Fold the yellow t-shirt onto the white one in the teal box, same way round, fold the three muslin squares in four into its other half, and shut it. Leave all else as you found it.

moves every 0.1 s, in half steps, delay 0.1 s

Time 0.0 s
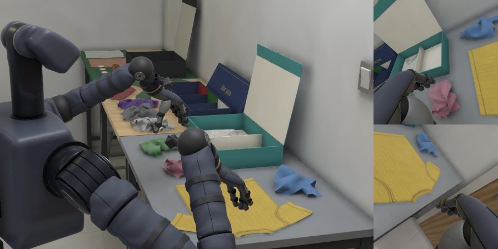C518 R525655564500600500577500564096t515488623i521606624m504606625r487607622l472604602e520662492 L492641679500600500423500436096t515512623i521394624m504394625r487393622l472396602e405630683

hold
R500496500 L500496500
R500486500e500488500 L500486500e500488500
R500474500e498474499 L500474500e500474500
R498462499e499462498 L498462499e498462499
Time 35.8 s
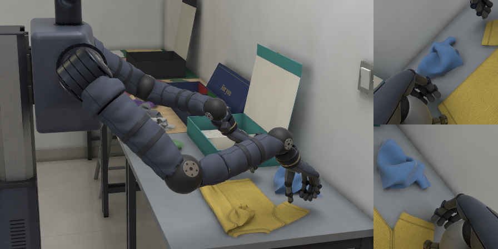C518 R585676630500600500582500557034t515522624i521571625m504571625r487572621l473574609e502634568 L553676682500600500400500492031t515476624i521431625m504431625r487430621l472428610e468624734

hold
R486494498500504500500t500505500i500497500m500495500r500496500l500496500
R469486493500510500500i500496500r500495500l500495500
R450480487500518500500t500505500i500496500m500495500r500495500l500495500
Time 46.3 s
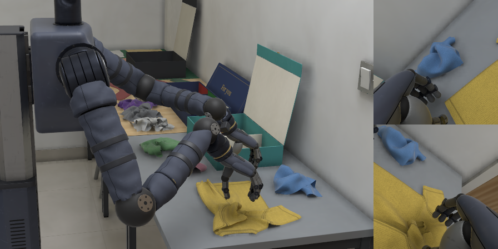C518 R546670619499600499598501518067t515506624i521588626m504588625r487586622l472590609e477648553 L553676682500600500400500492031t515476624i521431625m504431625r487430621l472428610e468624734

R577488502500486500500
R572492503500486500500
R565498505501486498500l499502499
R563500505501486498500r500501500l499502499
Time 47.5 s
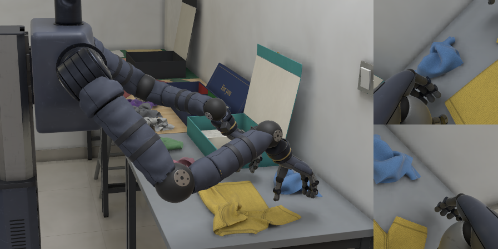C518 R580670622500600499591501542085t515496624i521596625m504596625r487597622l473595607e497637562 L553676682500600500400500492031t515476624i521431625m504431625r487430621l472428610e468624734

hold
R489500497t500505500i500496500m500495500r500497500l500496502 L492496498t500496500i500505500m500504500r500504500l500504500
R475498492500502500500t500513500i500488500m500488500r500489500l500488502 L481494494500498500500t500495500m500505500r500505500l500505500
R460498486500504500500t500512500i500488500m500488500r500489500l500488502 L470492489t500495500i500506500m500505500r500505500l500505500
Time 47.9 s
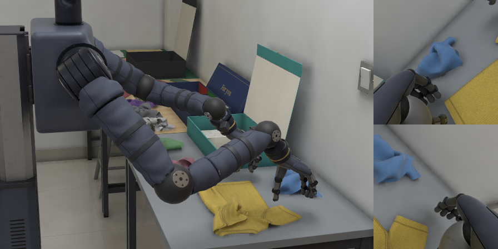C518 R577670621500600499591501541074t515502624i521591625m504591625r487593622l473589609e495638560 L551675681500600500400500491024t515473624i521434626m504434625r487433621l472431610e467625735

R449498480500506500500t500512500i500488500m500488500r500489500l500489500 L463490485500498500500t500499500i500501500m500501500r500504500l500504500
R444498479502506501500t500511500i500488500m500488500r500488500l500488500e467510459 L461490484500498500500t501491498i500505499m500503499
R444498479502504501500t500511500i500488500m500488500r500488500l500488500 L460492486t500498500i500501500m500502500
R445498481500504500500t500510500i500488500m500488500r500488500l500488500 L462496486500498500500t500494498i500505499m500502499
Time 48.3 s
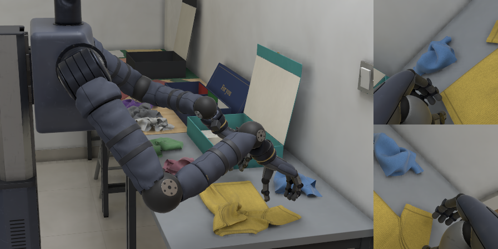C518 R566670617500600500593500538042t515517624i521575625m504575625r487577622l473573609e488641552 L543673678500600500401500490014t516467624i521439625m504437625r487437621l472435610e464626736

R445500481500506500500t500509500i500488500m500488500r500487500l500495500 L464496487t499502501i500499500m500501500
R445500481t500510500i500495500m500493500r500489500l500495500 L464498487500498500500e493502504
R446500479499504502500t500509500i500494500m500495500r500494500 L462498486501496502500m500500501
R444502479499506502500t500504499i500496499r500497500l500497500 L462500486
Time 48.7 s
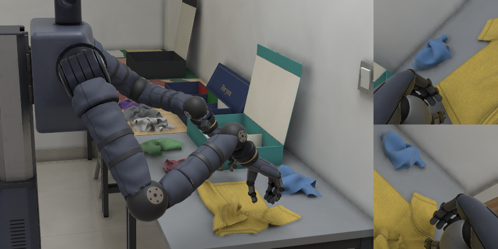C518 R554670613500600500594500534020t515529625i521564626m504564625r487563622l472565609e480642545 L535673675500600500401500488016t515468624i521438625m504438625r487437621l472435610e462628737

R439504479500506500500t501516495i500488497m500494498 L463502485500498500500
R436506478500506500500t500503499i500498499m500499499 L462504486500496500500
R433508480499506502500t501512497i500495499m500497499 L462504488
R437510479499506502500t499494503i500505502m500502502 L464506487500498500500
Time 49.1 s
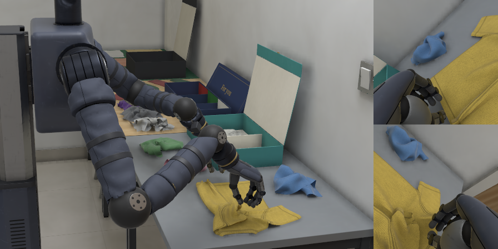C518 R541671608500600500595500530005t516538622i521557624m504560624r487562622l472564609e470643538 L527673672500600500401500485016t515469625i521438625m504438626r487437621l472435610e459630737

R443514481t500501500i500499500m500499500 L468508488500496500500
R453516484500504500500t499493502i500504501m500502501 L472510489
R460520488500506500500m500501500 L478512491500498500500
R471530491i500503501 L483522495
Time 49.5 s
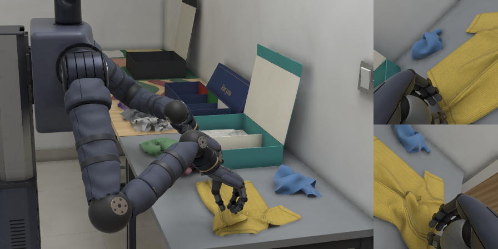C518 R530674604500600500597500526011t515534624i521560625m504561625r487562622l472564609e461643533 L521676670500600500401500483016t515469625i521438625m504438626r487437621l472435610e456633737

R481538494 L489532497e494508498
R491540495 L492534498
R496536499 L496530499
R498522499 L498518499
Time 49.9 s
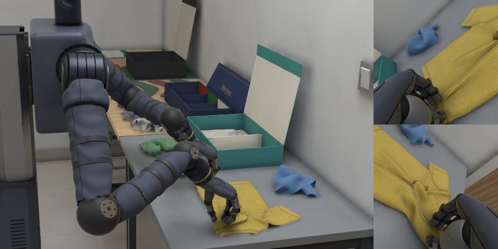C518 R528682603500600500597500526013t515533624i521561626m504561625r487562622l472564609e456644533 L519682670500600500401500483016t515469625i521438625m504438626r487437621l472435610e454635736

hold
L500500500500498500500
hold
hold
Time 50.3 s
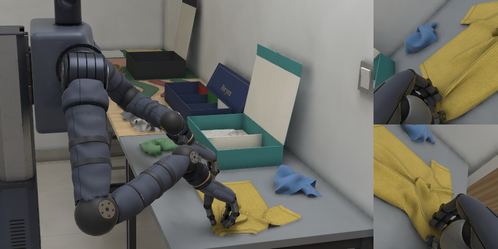C518 R527683603500600500597500526013t515533624i521561626m504561625r487562622l472564609e455644533 L519683670500600500402500482016t515469625i521438625m504438626r487437621l472435610e454635736

hold
R500500500
R500502500 L500502500
hold
R500502500
R500502500
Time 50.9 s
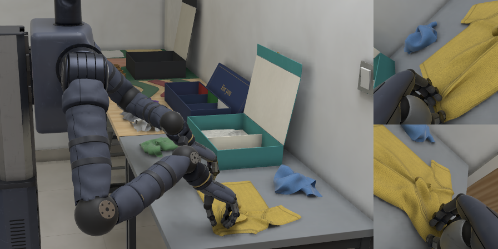C518 R528683603500600500597500526013t515533624i521561626m504561625r487562622l472564609e455644533 L519683670500600500402500482016t515469625i521438625m504438626r487437621l472435610e454635736

R500504500
R500504500
R500504500 L500502500
R502502499t500499500
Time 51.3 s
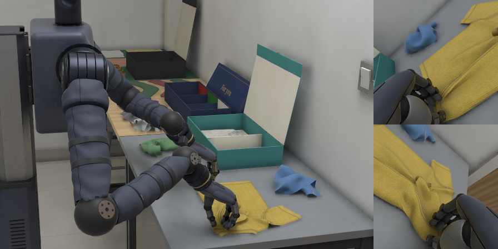C518 R528684603500600500597500526013t515533624i521561626m504561625r487562622l472564609e455644533 L519683670500600500402500482016t515469625i521438625m504438626r487437621l472435610e454635736

R506502495 L498500499
R508502494t501499500 L498500501
R510502495 L498502501
R511502493
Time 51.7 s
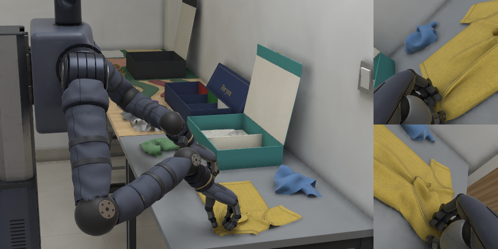C518 R529684602500600500597500526014t515532624i521561625m504561625r487562622l472564609e456644532 L519683670500600500402500482016t515469625i521438625m504438626r487437621l472435610e454635736

R509502492 L498500501
R508502494 Lm500499499
R508502494t499500500i500501500 L498502501
R509502492
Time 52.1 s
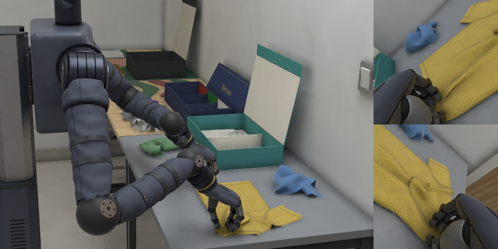C518 R531685601500600500597500526014t515532624i521560625m504561625r487562622l472564609e457643532 L519683670500600500402500482016t515469625i521438625m504437625r487437621l472435610e453635736

R509504492 Lm500500501
R509504492 L498502501
R509502492t500500501
R511504493m500501501
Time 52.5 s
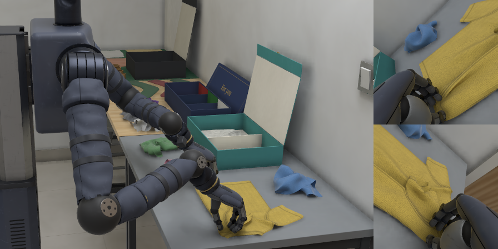C518 R533685600500600500597500526014t515532624i521560625m504561625r487562622l472564609e457642531 L518684670500600500402500482016t515469625i521438625m504437626r487437621l472435610e453636737

R510504495i500502501
Rt500501500 L499502502
hold
Ri500502500
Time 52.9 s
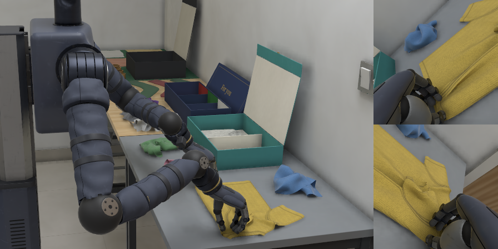C518 R534685599500600500597500526014t515532625i521561625m504561625r487562622l472564609e458642531 L518684670500600500402500482016t515469625i521438625m504437626r487437621l472435610e453636737

hold
R501502498 L501498498t500504500i500496501m500496500r500496500l500496500
R501488498t500500499 L502488499i500495501
R502470501 L504474501m500496500
R507454504 L508464502500502500500i500499500
R510450507i500499500 L511460503m500500499
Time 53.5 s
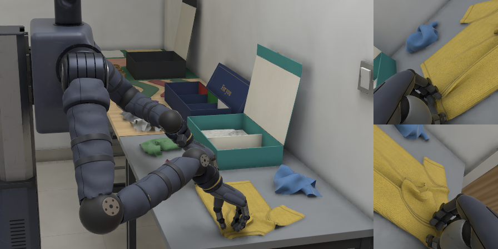C518 R534681599500600500597500526014t515533624i521563625m504562626r487562622l472564609e460641531 L518680670500600500402500483024t515472625i521433626m504433626r487433621l472431610e454634737

R518458510500496500500 L517468505499502502500i500501499m500501500
R527472514499492502500 L524482505
R542480521499492502500 L531490507
R552484528500490500500 L537492509
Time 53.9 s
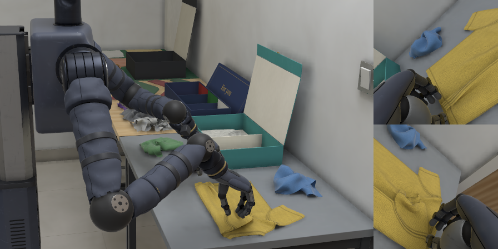C518 R539673601499600500596501529014t515532624i521562625m504562626r487562622l472564609e468641533 L522675671499600500401499484024t515472624i521434625m504434625r487433621l472431610e457632737

R559486534500490500500 L542494513e519484499
R564486538500490500500 L547494512500502500500
R568490537501490498500 L548496513
R571492536501490498500 L547496512
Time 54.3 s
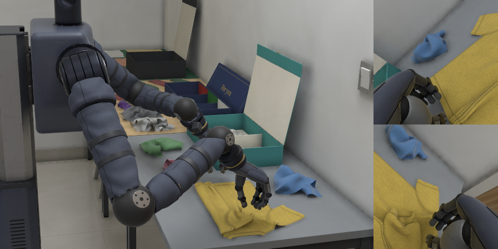C518 R552670609499600500593501536014t515532624i521562625m504562626r487562622l472564609e480641542 L532673674499600500401499485024t515473625i521434625m504434625r487433621l472431610e461629736

R567496533500490500500 L545498511
R562498531500490500500 L545500511
R558502528501488498500 L543504509
R559506526501488498500 L541508508
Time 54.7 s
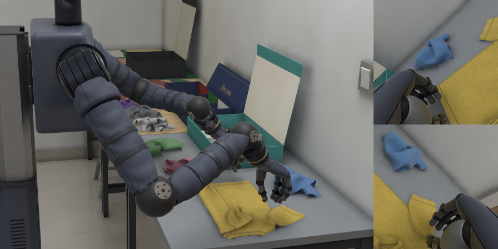C518 R566669616499600499590501543014t515532624i521562625m504562626r487562622l472564609e490639551 L542673676499600500401499485024t515473625i521434625m504434625r487433621l472431610e465628734

R558510524501486498500 L543512509
R556512521501488498500 L541514508e516492488
R547512518501490498500 L533514508501500498500e514492490
R533510514500492500500 L524512505
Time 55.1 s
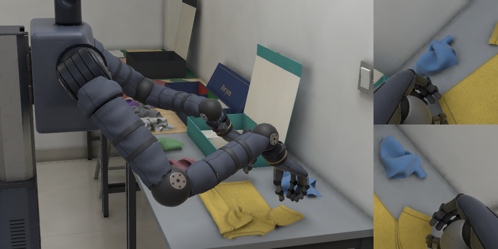C518 R578672621500600499586501551014t515532624i521562625m504562626r487562622l472564609e497636559 L550676678499600500401499485024t515473625i521434625m504434625r487433621l472431610e468626731

R517506507 L512506502
hold
L500498500
hold
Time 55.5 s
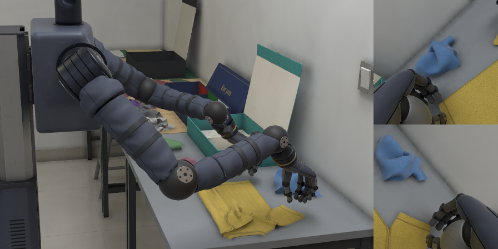C518 R581673622499600499584501554014t515532624i521562625m504562626r487562622l472564609e499635561 L553677678499600500401500485024t515473624i521434625m504434625r487433621l472431610e469626730

hold
Rt500495502i500506502m500496497r500499499
Rt499482503i498521503m501486485r501489492l502496498
Rt500467501i496534500m502480466r502480474l506481487
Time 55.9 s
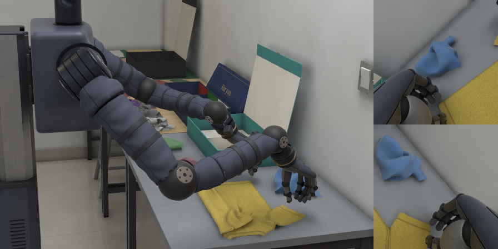C518 R581673622500600499584501554022t515525626i521570628m504555620r487558619l473563609e499635561 L553677678500600500401500485024t515473625i521434625m504434625r487433621l472431610e469626730

Rt501464497i495535496m502487458r503479456l507475469
Rt501473496m501498468r502490459l504482459
Rm500502484r500500475l500496470
Rt500495499r500502492l499502486
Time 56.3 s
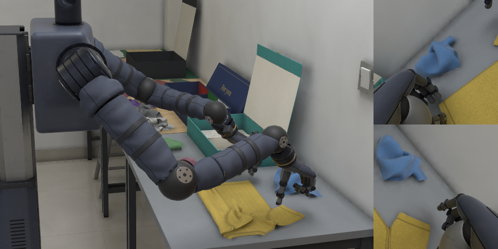C518 R581673622500600499584501554071t515488623i516605624m506543576r490539570l479538566e499635561 L553677678500600500401500485024t515473625i521434625m504434625r487433621l472431610e469626730

Rr500500498l501500496
Rt500504501i500496501r500501497l501500496
R500502500t500512501i500489501
R502504501t499512501i499488501
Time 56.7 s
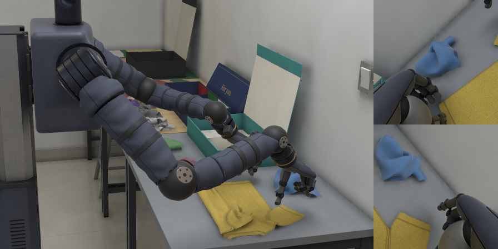C518 R581673622500600499584501554063t515493624i516599625m506543574r490540566l479539560e499635561 L553677678500600500401500485024t515473625i521434625m504434625r487433621l472431610e469626730

R501506502t499513500i499487500
R501506502t500512500i500487500
R499506502t500513500i500488500
R500506500t500513500i500488500
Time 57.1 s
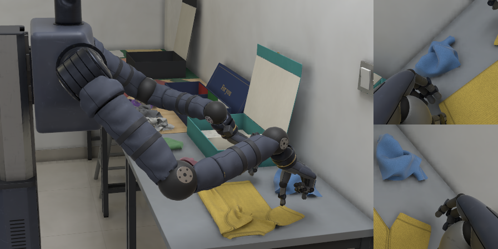C518 R582674623500600499584501554038t515510624i515582625m506543574r490541566l479539560e499636561 L553677679500600500401500485024t515473625i521434625m504434625r487433621l472431610e469626730

R500506500501500498500t500511500i500488500
R502506501t500509500i500489500
R501506502t500509500i500495500
R501504502t500498500i500499500
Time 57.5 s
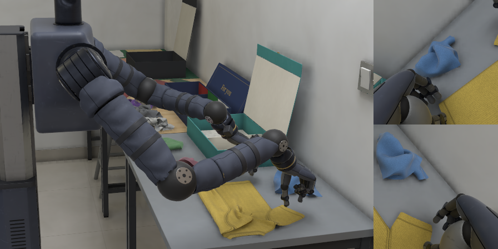C518 R582676623500600500584500554019t515522624i515570625m506543574r490541566l479539560e498636562 L553677678500600500401500485024t515473625i521434625m504434625r487433621l472431610e469626730

R501504502t501509498i501488497m500500499r500500499l500500499
R499506502502498501500t500503500i500497500m500501500r500499500
R499506502t501511498i501491498m500500499r500500499
R502506501500500500500t502521494i503481494m500500497r500500497l500500498
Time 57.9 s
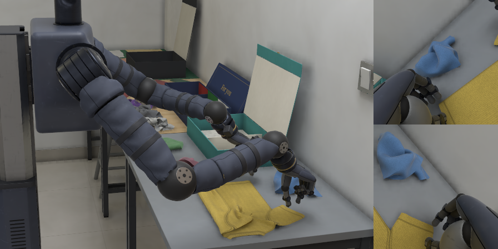C518 R582677623500600500584500554010t515528624i516564625m506543574r490540565l479539559e498636562 L553677678500600500401500485024t515473625i521434625m504434625r487433621l472431610e469626730

R501506502t500498501i499504501m500500501r500500501l500500501
Ri498511503l500500501
R499504502r500500502
R500502500
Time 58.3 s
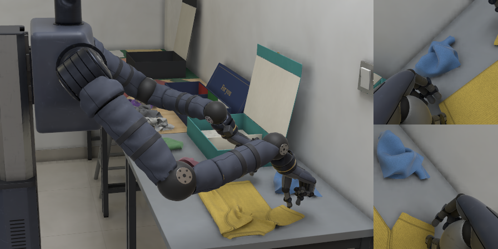C518 R582678623500600500584500554012t515528624i515566625m506544575r490540566l478539560e498636563 L553677678500600500401500485024t515473625i521434625m504434625r487433621l472431610e469626730

hold
hold
R500502500 L500504500
R500508500 L500510500
R501514498 L498516499
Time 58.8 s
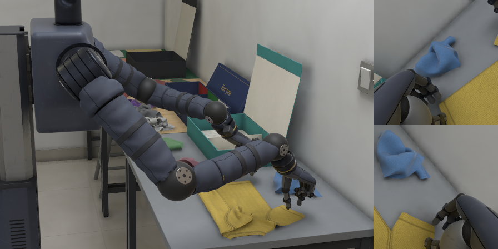C518 R582678623500600500584500554014t515526625i515567625m506544575r490540566l478539560e498637563 L553678678500600500401500485024t515473625i521434625m504434625r487433621l472431610e469626730

R501518498 L498520499
R501518498 L498522499
R501518498 L498522499
R501516498 L498516499498500499500
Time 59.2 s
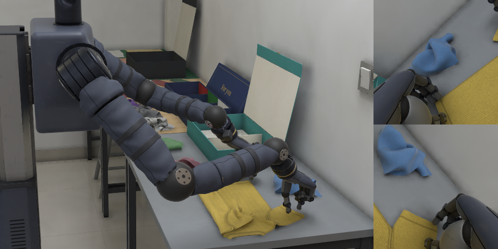C518 R583682623500600500584500554014t515526625i515567625m506544575r490540566l478539560e498637563 L553682678500600500401500485024t515473625i521434625m504434625r487433621l472431610e468628729

R501512498 L498512499
hold
hold
hold
